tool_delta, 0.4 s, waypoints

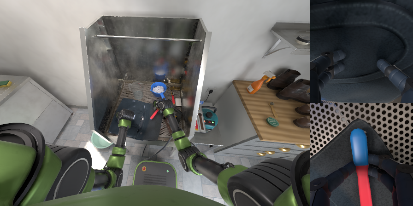R 27 805 488, 3 98 21, 79 11 -60, 15, tips 0 -16 145, 12 17 145, -12 15 145. L -244 805 411, 4 94 34, -98 -3 20, 54, tips 0 36 145, 12 -35 146, -12 -36 146. Base. Head 5 55. Camera 1651, 0 82 57, 100 0 0

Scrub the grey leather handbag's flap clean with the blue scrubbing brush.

R500500502500500500485t500526487i500477490m500479490 L502499505500500500511t500503501i500486502m500500500 E499500
